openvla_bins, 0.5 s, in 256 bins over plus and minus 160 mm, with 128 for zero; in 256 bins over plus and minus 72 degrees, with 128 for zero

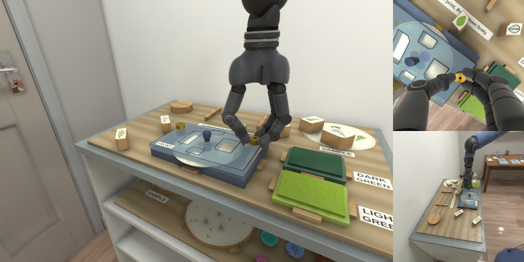R 124 10 432, 5 90 43, 100 -4 -3, 12, tips 0 -17 175, 15 17 177, -15 17 176. Camera 276, -5 -90 -43

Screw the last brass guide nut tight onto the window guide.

128 130 130 128 151 139 0 128 128 128 128 128 128 128 128 128
